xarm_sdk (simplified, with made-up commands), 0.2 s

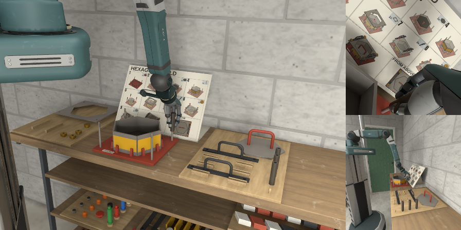R 497 383 88, 0 0 -100, 77 64 0, 8, tips 16 35 125, 22 58 125, 4 59 126. Base. Camera 89 -681 553, 34 87 -35, 94 -35 3
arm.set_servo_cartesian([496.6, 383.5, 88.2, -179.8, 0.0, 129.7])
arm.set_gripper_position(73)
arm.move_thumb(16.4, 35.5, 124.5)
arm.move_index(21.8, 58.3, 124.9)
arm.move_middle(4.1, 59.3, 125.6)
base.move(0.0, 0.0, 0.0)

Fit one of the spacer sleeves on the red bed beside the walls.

arm.set_servo_cartesian([496.1, 382.4, 70.0, -180.0, 0.1, 129.6])
arm.set_gripper_position(0)
arm.move_thumb(16.3, 45.6, 121.5)
arm.move_index(20.6, 52.0, 123.1)
arm.move_middle(4.1, 55.7, 123.9)
